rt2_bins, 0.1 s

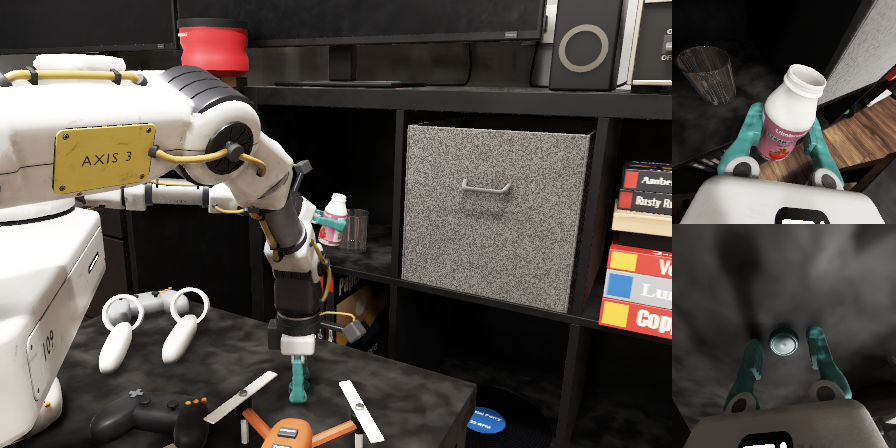R 409 179 15, 0 0 -100, -26 -97 0, 48. L 538 491 178, 91 20 -37, 18 -98 -9, 39. Camera 282 -530 462, 24 93 -27, 97 -25 1

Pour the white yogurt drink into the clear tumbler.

0 128 128 137 128 128 128 85 122 147 128 132 127 142 255
